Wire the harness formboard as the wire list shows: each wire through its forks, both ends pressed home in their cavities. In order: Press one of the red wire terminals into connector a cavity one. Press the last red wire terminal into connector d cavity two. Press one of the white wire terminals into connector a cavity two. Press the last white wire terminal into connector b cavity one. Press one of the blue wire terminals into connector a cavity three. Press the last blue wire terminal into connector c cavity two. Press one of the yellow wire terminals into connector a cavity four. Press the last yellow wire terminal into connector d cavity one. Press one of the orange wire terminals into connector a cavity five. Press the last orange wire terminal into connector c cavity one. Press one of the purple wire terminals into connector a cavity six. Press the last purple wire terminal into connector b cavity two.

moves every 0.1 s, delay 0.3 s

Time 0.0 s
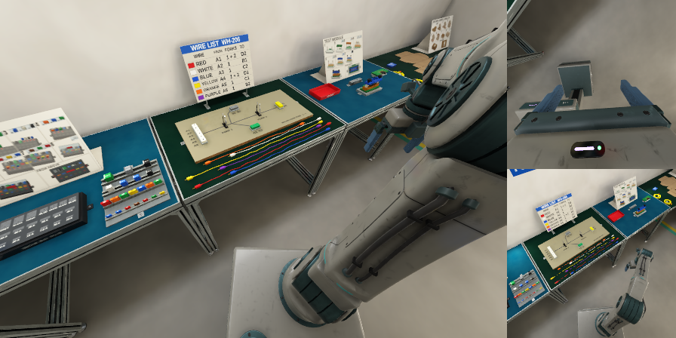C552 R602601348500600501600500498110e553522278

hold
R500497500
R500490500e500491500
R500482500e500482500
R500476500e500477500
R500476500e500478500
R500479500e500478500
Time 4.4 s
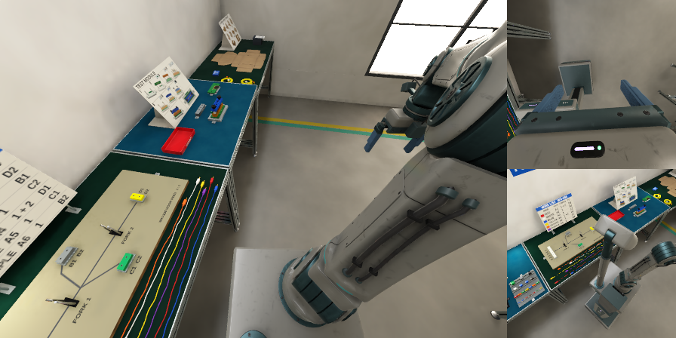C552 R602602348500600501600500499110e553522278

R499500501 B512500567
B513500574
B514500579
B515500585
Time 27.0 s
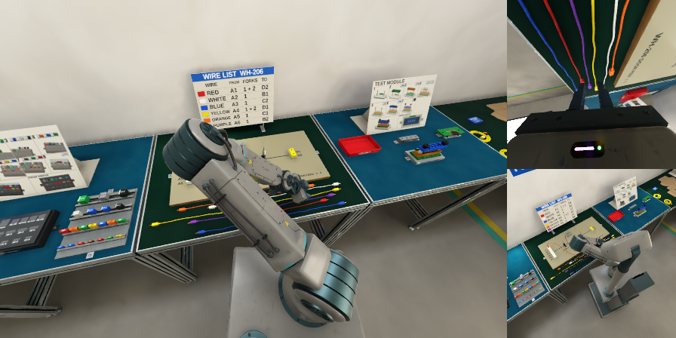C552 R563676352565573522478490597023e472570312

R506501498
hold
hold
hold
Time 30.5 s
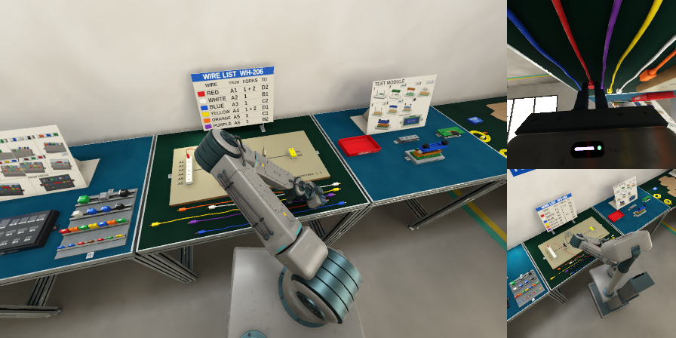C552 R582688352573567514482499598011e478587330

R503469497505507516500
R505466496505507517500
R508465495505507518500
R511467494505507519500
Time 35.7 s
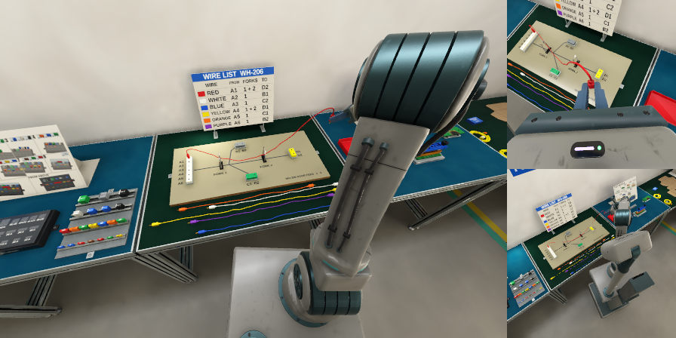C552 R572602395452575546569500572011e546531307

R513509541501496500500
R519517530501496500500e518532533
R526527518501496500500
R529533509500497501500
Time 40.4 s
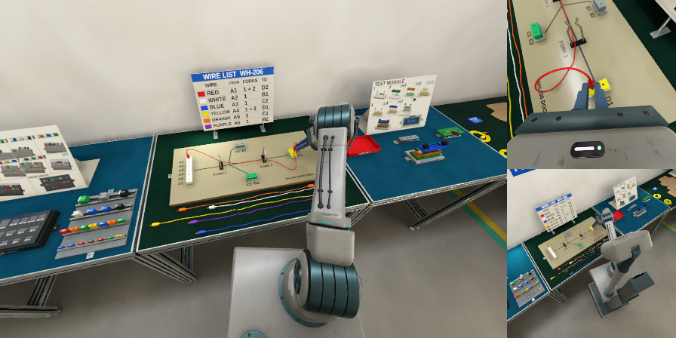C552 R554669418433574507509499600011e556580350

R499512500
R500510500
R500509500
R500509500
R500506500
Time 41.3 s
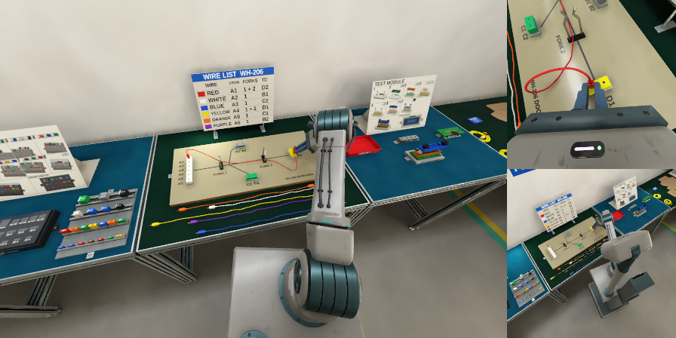C552 R554675419433574507509499600011e557583352

R500512500
R500513500
hold
hold
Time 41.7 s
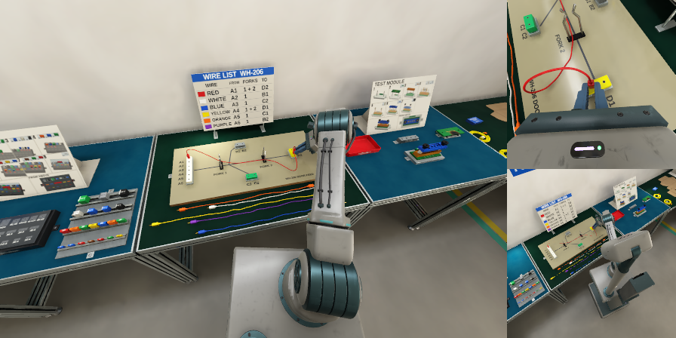C552 R554676419432573507509499600011e557584352

hold
hold
hold
R501503500
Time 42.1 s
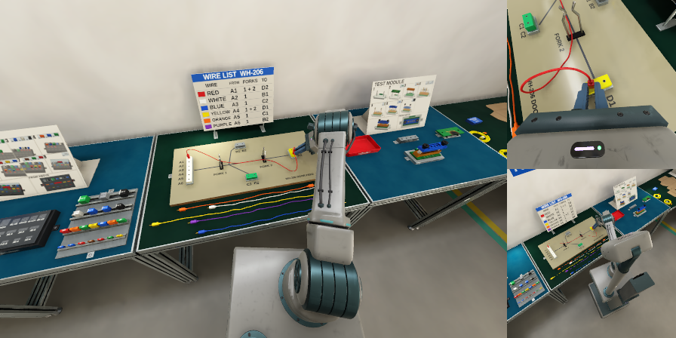C552 R554677419432573507509499600011e557586353

R501499500
R501498500
hold
hold
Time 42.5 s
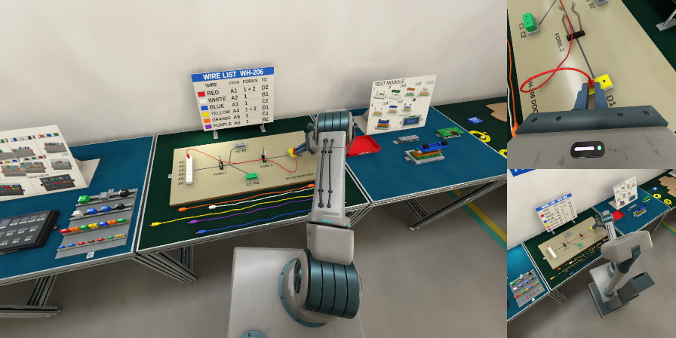C552 R554677419432573507509499600011e557585352

R501498500500500500510
R501498500500500500504
hold
hold
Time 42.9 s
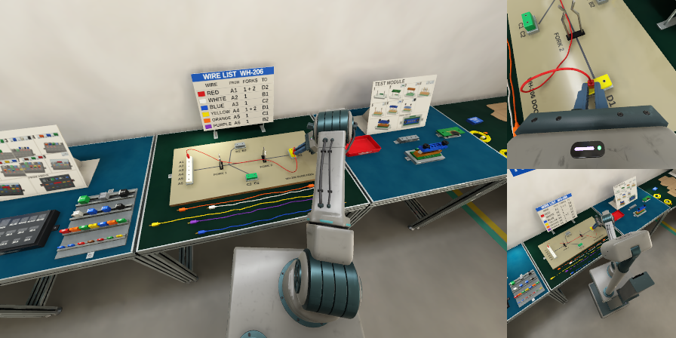C552 R554677418433574507509500600012e557585352

hold
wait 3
R503497499
R507492498500500500504e500497499
R514483498e502494497
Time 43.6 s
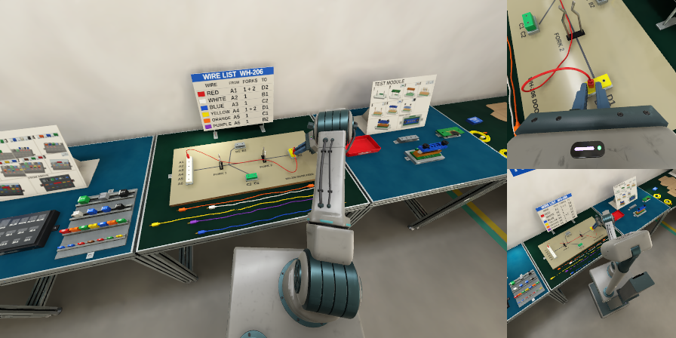C552 R554677419433574507509500600015e557584352

R519475497500500500503
R522466497
R520461496499501500500
R512462495497503500500
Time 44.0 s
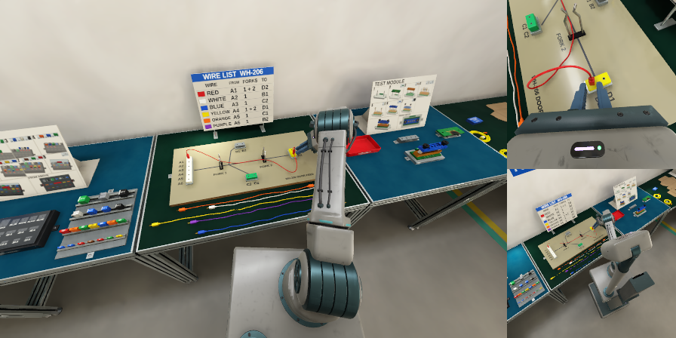C552 R557673418433574507509500600019e557583351

R503469492494505499500
R492480488491508499500
R483490486489511500500
R477498484487513500500e478483495
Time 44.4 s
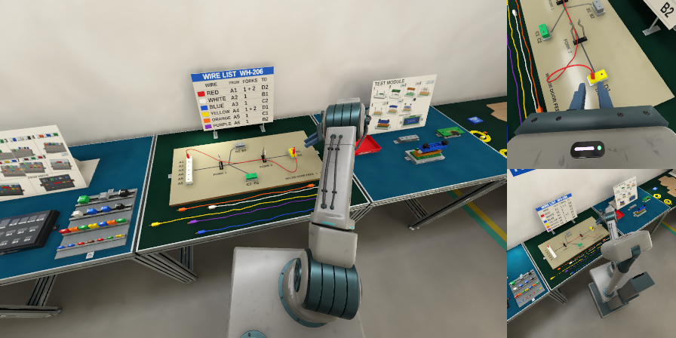C552 R564659416433574507511501599022e560576347

R477501483486513500500e476486496
R476501483486513500500
R476501483486514500500
R475501483486514499500
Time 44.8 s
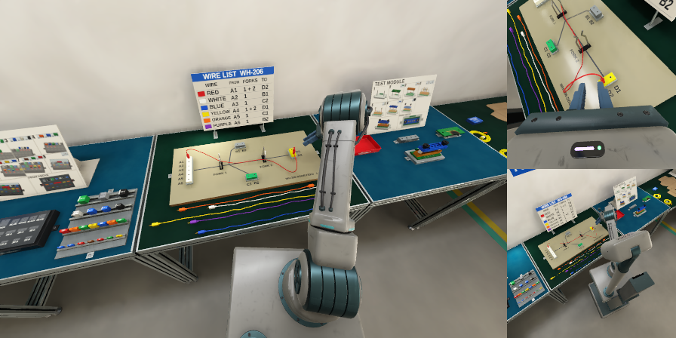C552 R559653411435576505526515595022e554567344

R475501483486513499500
R475501483486513500500
R476501482486514500500
R476501482486514500500
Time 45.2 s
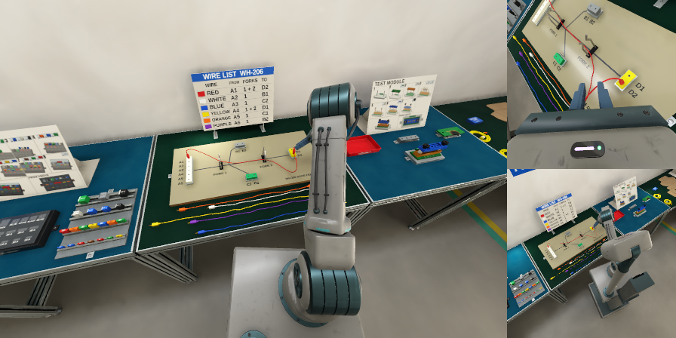C552 R549654404436577503544533583022e545561342

R475501483486513500500
R476502483485513499500e480493493
R476501483486514499500e479493493
R475501483486514500500
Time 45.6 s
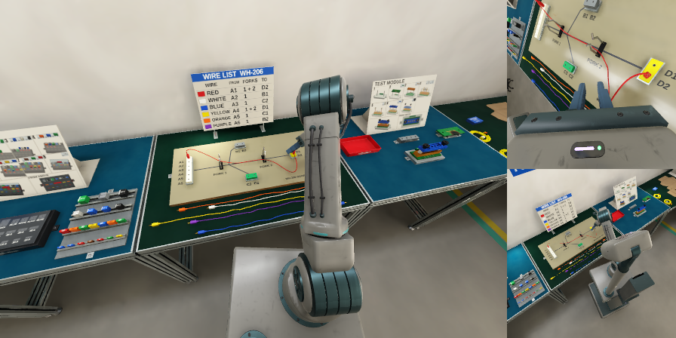C552 R538655395436577500560550562022e536556337

R475501483486514500500
R476501483486513500500
R475501483486513500500
R475501482486513500500
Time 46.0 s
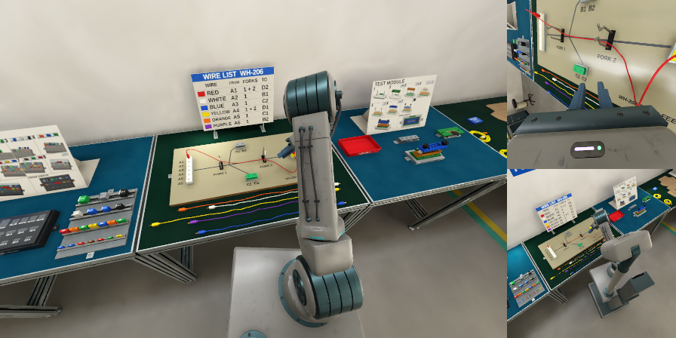C552 R528655388437577496571560538022e528553334

R475501482486514499500
R475500483486514499500
R475500483486514500500
R476501483486513500500e485497491
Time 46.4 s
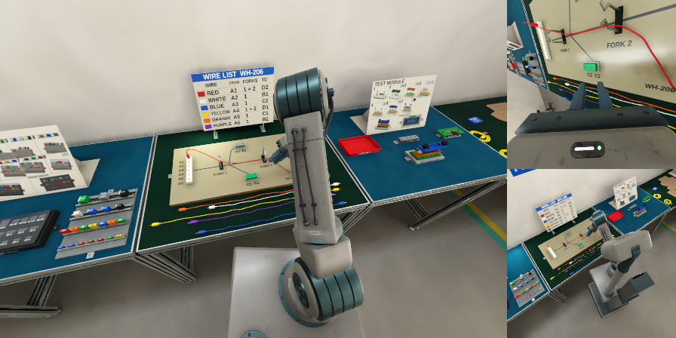C552 R519656382436577494575564515022e524550331

R476501483486513500500e484497491
R475501483486514500500
R475501483486514500500
R476503483486514500500
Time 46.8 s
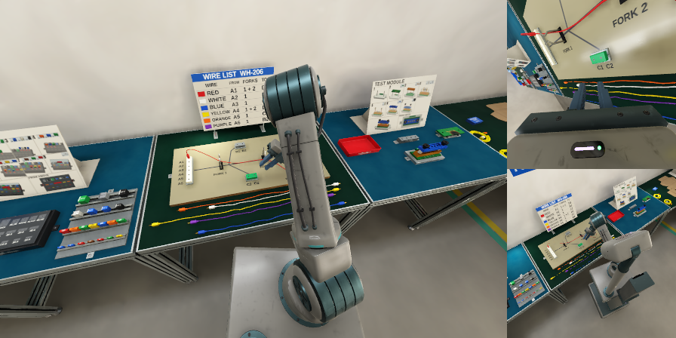C552 R509656375435576491576563487022e518548327

R476505484486514500500
R477509484486514500500
R478512485487513499500
R478513485486513499500
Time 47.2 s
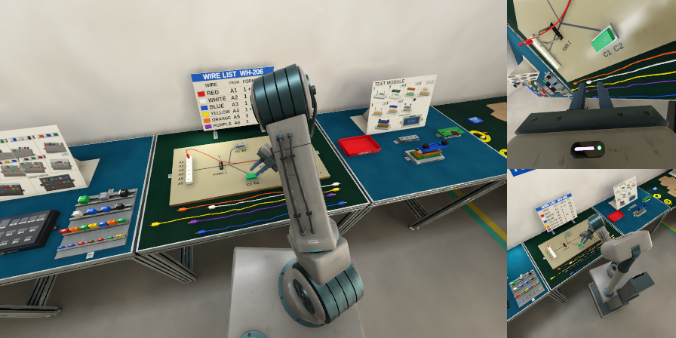C552 R497657367433574489570556456022e512546323

R478513485486514500500
R479514485486514500500e486507501
R479514485487514500500e485508500
R478514486487514500500
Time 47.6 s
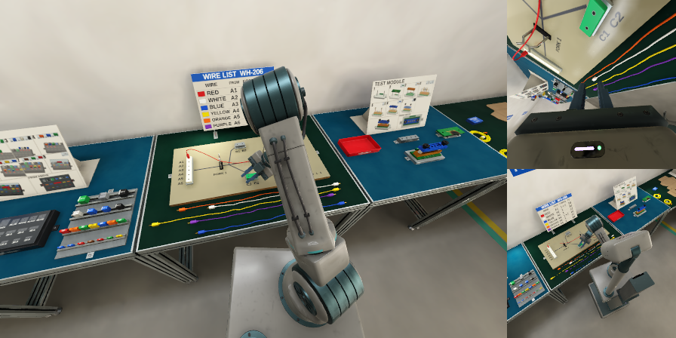C552 R488662360432572487560544433022e508548322

R478514486486514500500
R479514485486513500500
R478514485486513500500
R478513486487514499500
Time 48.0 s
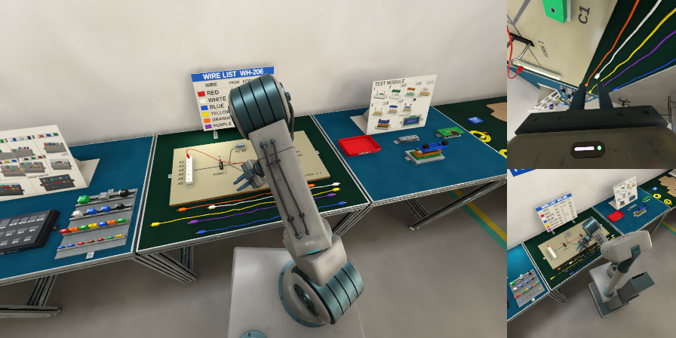C552 R480667355430570488546532417022e503550322

R480513486487513499500
R483511488489511500500
R486509491491509500500
R492505495495505500500
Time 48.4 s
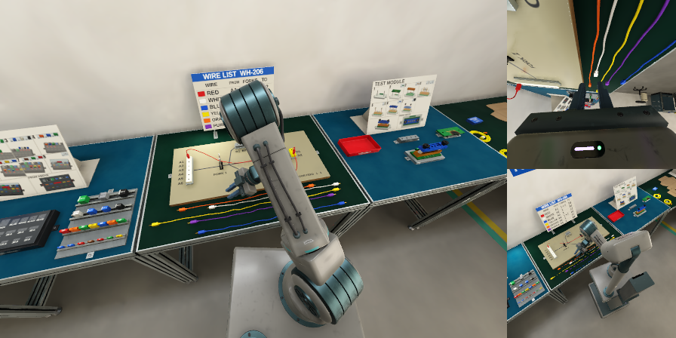C552 R471673349428568488529513405022e499553323

hold
hold
hold
hold
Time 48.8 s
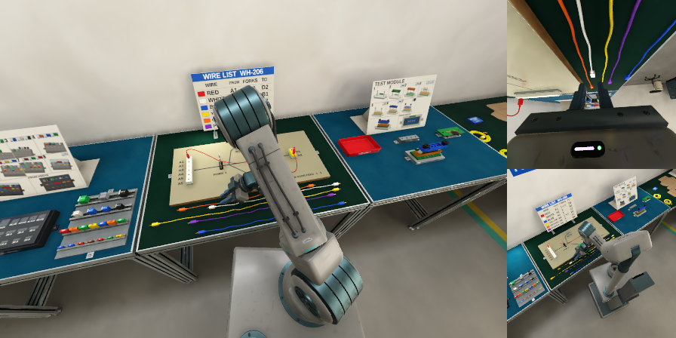C552 R465677345427567488517501401022e496556323

R487509497500498500500
R474519495500496500500e481518502
R471523494500496500500e478521502
R477519495500498500497
R486513497
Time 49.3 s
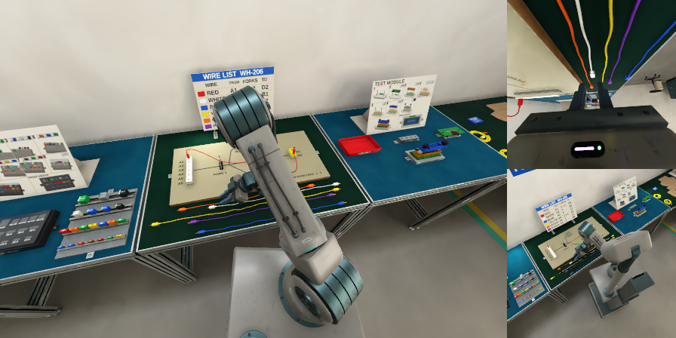C552 R464678345427567487518501402022e494557323

R492508499
R496504500
hold
hold
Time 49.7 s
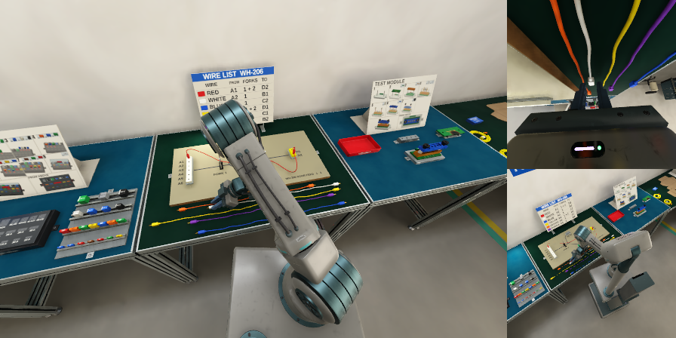C552 R454686342427567484521500402019e488564324

R500499500500500500496
hold
hold
hold
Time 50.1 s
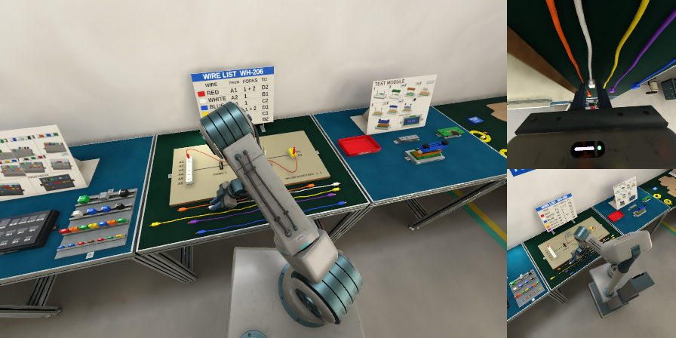C552 R453687342427567485521501402019e487565324

R500500500500500500495
hold
R500500500500500500494
R500500500500500500494
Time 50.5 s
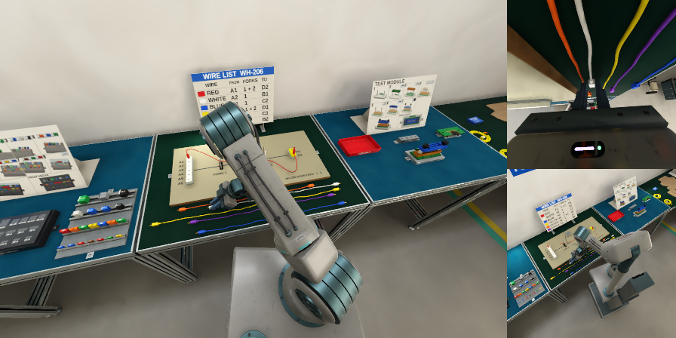C552 R453686342427567484521500402012e487564324

R500500500500500500495
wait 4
R498495499502499499500
R494489497504497498500
R487482495507494496500
R480478493509492493500
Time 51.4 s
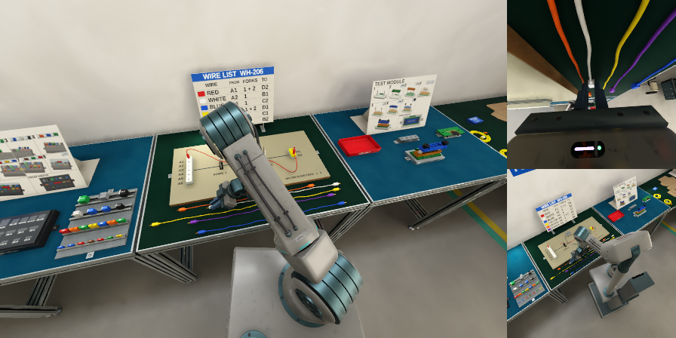C552 R453686342427567484521501402011e487564324

R472478491512490491500
R465482490514489491500
R459487491514488491500e484487462
R456491491514488491500e482493464
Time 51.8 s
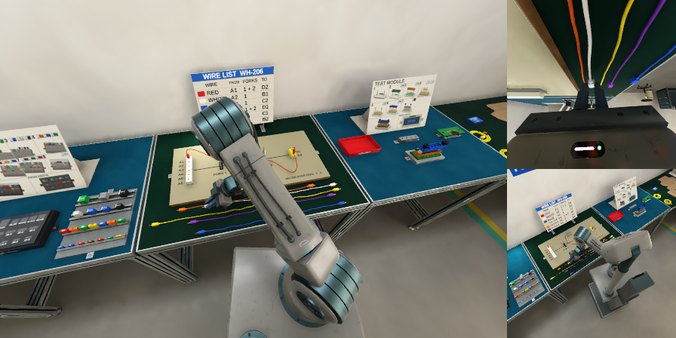C552 R448680340432572485529508404011e486557316

R454492491514488491500e482497466
R455493490514489491500e482500468
R455492491514489491500e481503468
R455493492514489491500e478508466
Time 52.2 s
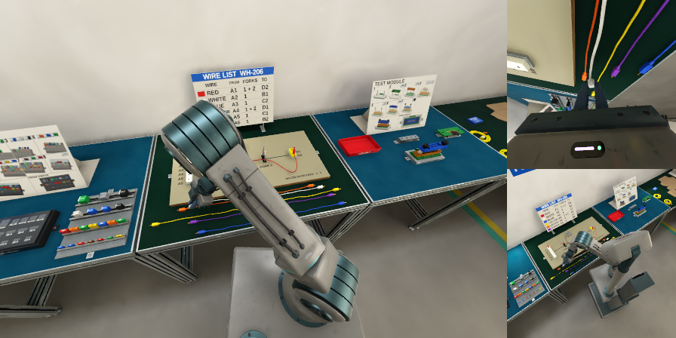C552 R432674336444582490546521414011e480551300

R455493492514488491500e476513463
R456493493514488491500e474518461
R461492496514488491500
R468492503514489491500
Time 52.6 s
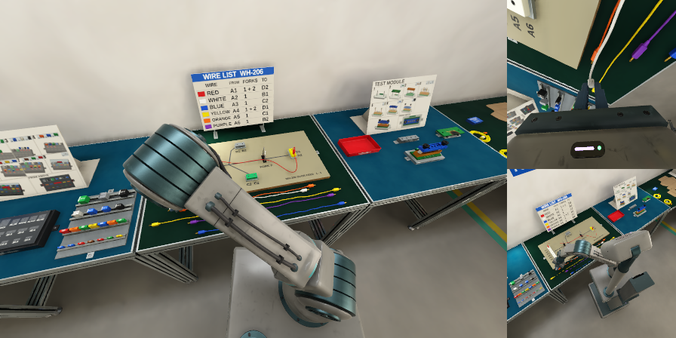C552 R414671332456590499562530427011e472552287

R481492515514489491500
R494492527514489491500
R505491538514488491500
R512491544514488491500
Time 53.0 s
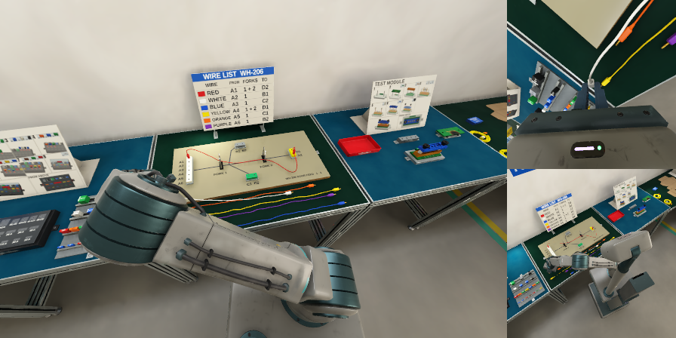C552 R398668331467594511577533446011e463560273

R515491547514488491500
R515491547514489491500
R515490547514489491500e495510509
R515490547514488491500e496510510
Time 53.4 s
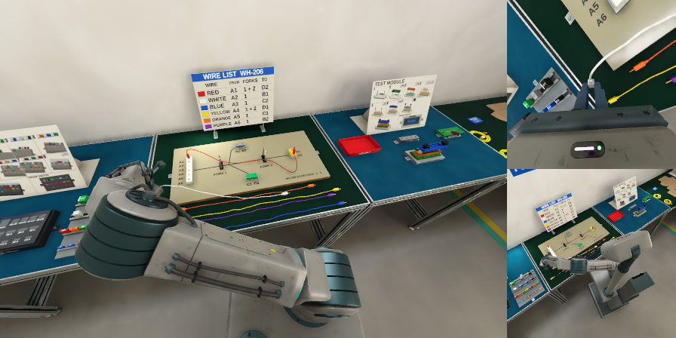C552 R398665345476594525589531466011e459565272

R515490547514488491500
R515491548514488491500
R514494547514489491500
R514498547514489491500
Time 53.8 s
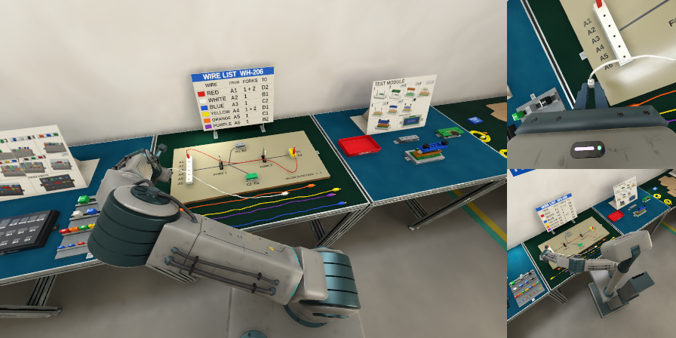C552 R403661364482590540596524487011e458569276

R514506545514489491500
R513512542513489492500
R510517533510491494500
R507518523507494496500
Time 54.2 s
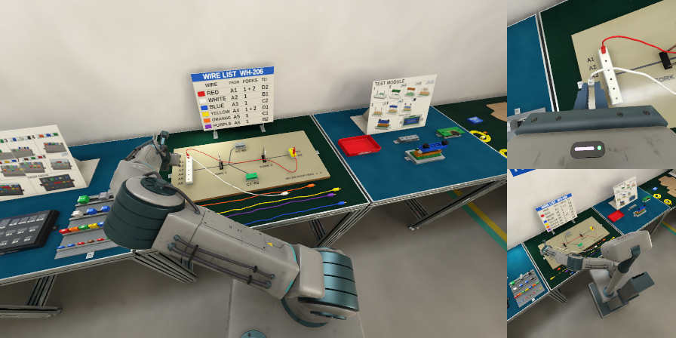C552 R409659384486583554599512507011e457573283

R504516512504496499500
R502512504
R501506501
R500503500
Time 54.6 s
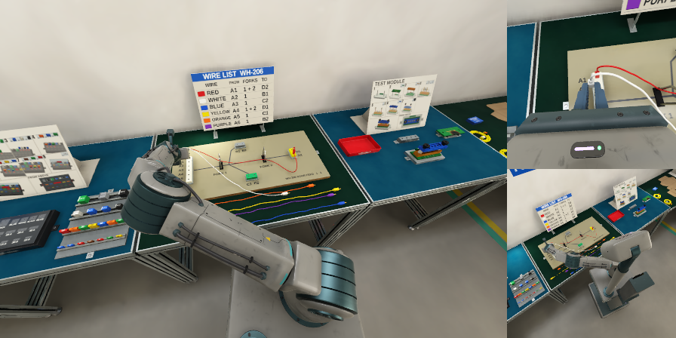C552 R413666399486575565598501521011e456581292

hold
hold
hold
hold
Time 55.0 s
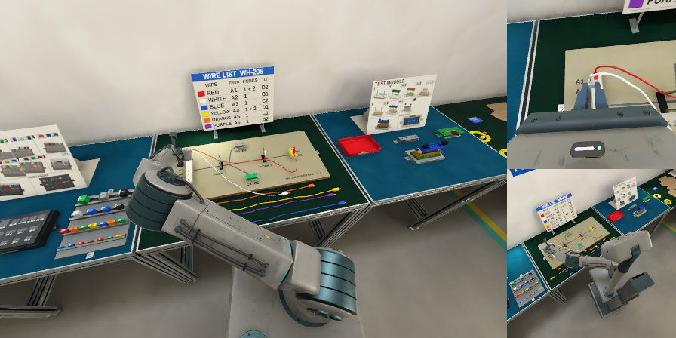C552 R413668399484574565597501522011e456581293

R505505501
R510510502
R509512502
R504510500
R501509499
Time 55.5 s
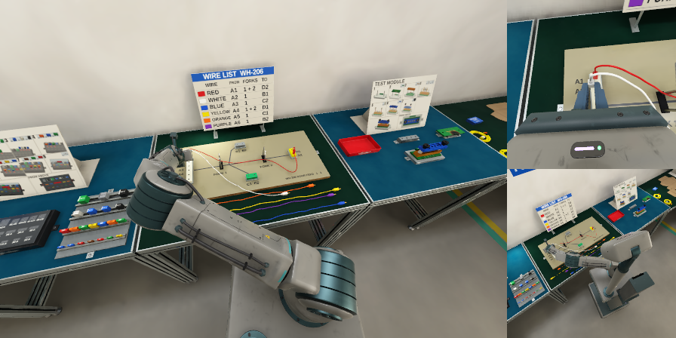C552 R414670400484574565598501522011e456581293

R501509500
R500506500
hold
hold
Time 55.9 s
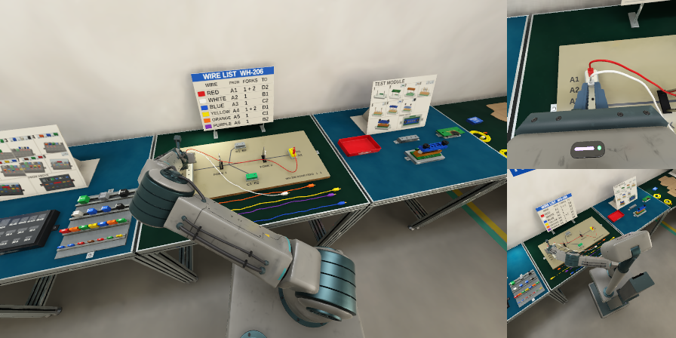C552 R416674400484574565597501522011e456582295

hold
R500506500
R500510500
R500512500
R500513500
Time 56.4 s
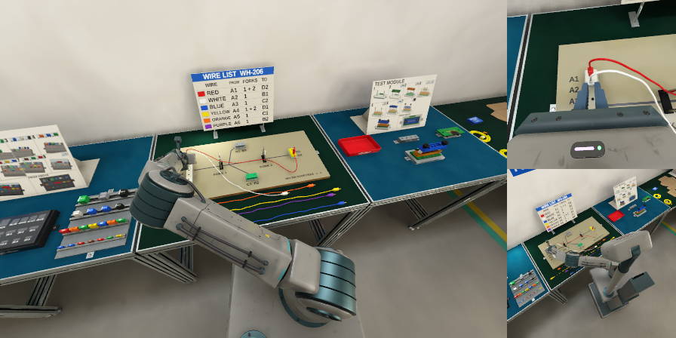C552 R416674400484574566598501522011e455583295

R500513500
hold
hold
hold
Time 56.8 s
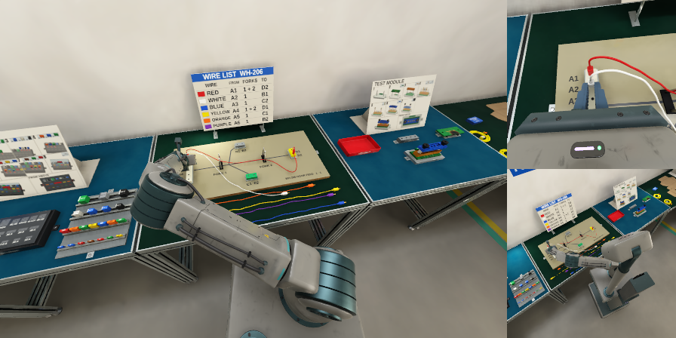C552 R416677400484573566598501522011e455585295

hold
R501503500
R501499500
R501498500
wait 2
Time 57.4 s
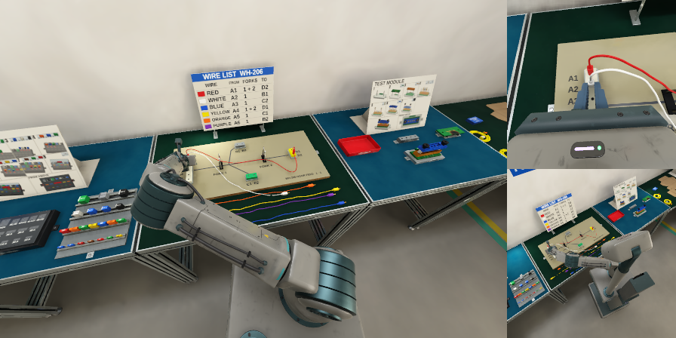C552 R416676400484573566597501522011e455585295

R501498499500500500510
R501498499500500500504
hold
hold
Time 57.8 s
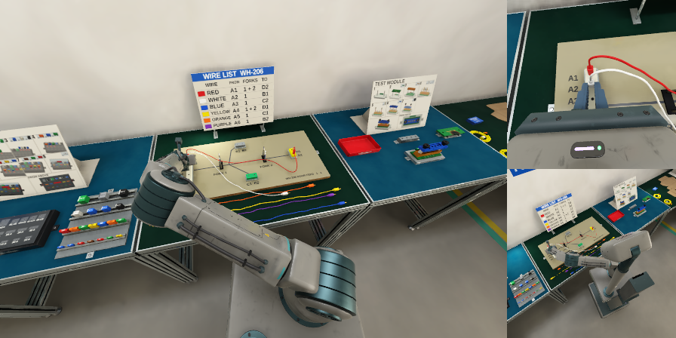C552 R416676400484574565597501522011e456584295

hold
hold
R501496497
R502491493500500500504
R503482487
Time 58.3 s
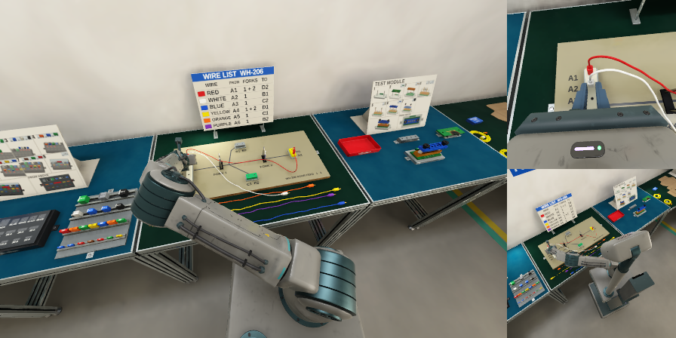C552 R416676400484574565597501522015e456584295

R505474483500500499504
R506464481
R508460481500500498500
R512464483498498497500
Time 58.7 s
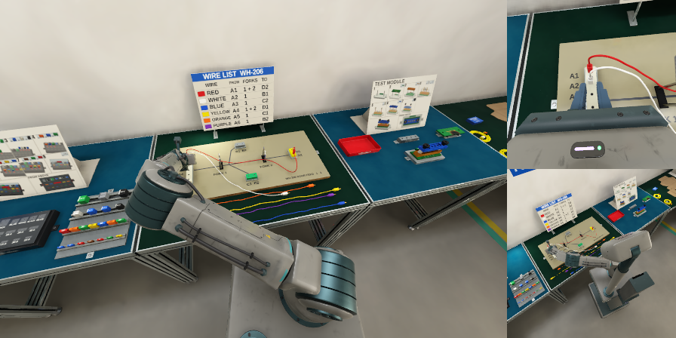C552 R417671396484574565597501522023e456580292

R517472485496496494500
R525484487494493491500
R530494487493491488500
R534501488492489487500
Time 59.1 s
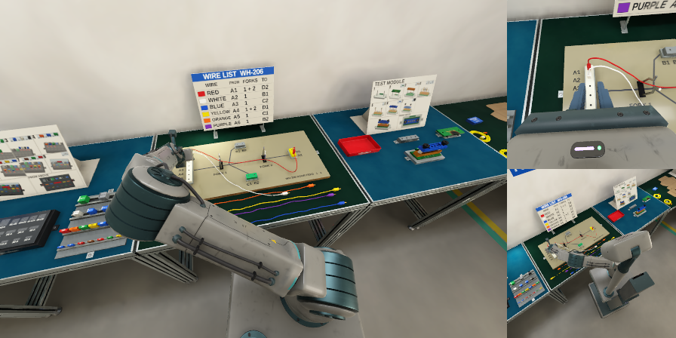C552 R421656389485576564597498525023e460567284

R535503489491489487500e518482509
R536503489491489487500
R536503489491489486500
R536503488491489486500
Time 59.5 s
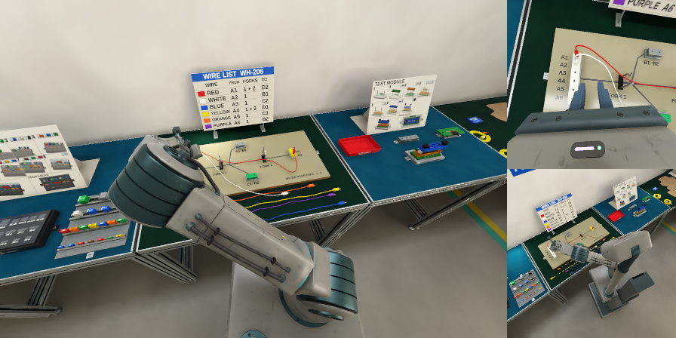C552 R435654383491584553590484540023e470555286

R537503489491489486500
R536503488491489487500
R536503489491489487500
R536502489491489486500
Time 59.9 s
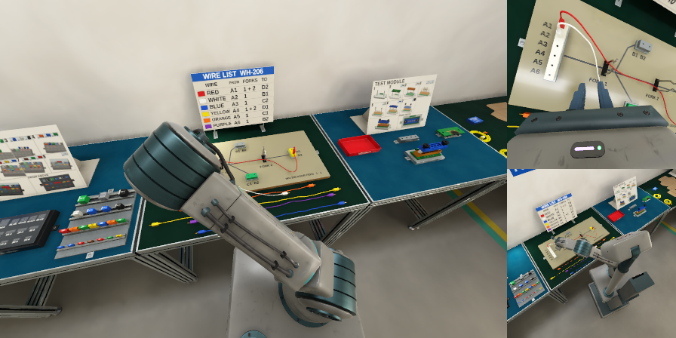C552 R450655378501591542578473557023e476549289

R537502489491489486500
R537502489492489486500
R537502489492489487500
R536502489491489487500
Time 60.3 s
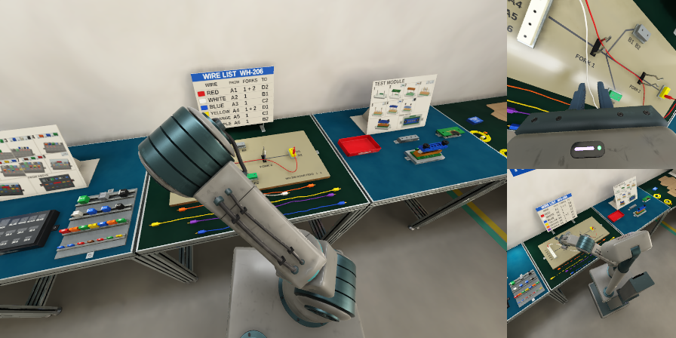C552 R463656374512594533564468570023e480547291

R537501489491489486500e502498502
R537502489491489486500e499500500
R536503489491489486500
R535505490491489486500
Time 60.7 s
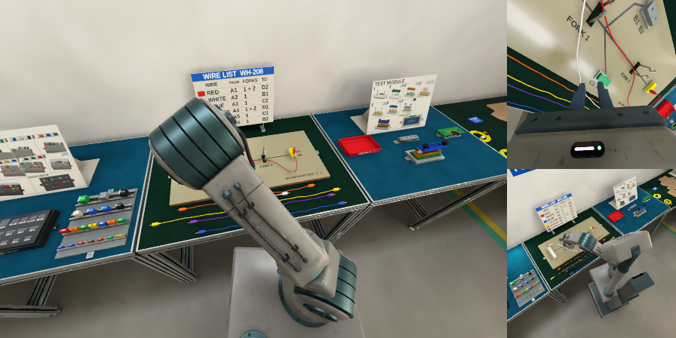C552 R480657370526593524543467584023e483544293

R535508491492489487500
R533513491492489487500
R532516491492489486500
R531517491491489486500
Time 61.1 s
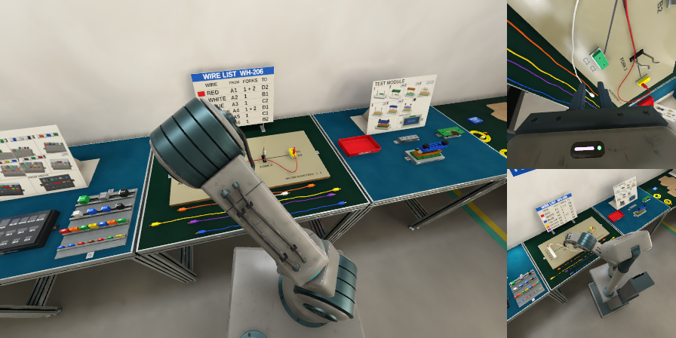C552 R495660366541589518522471593023e483545294

R531517492491489486500
R531518492492489487500
R531518492492488487500
R530517492492488487500
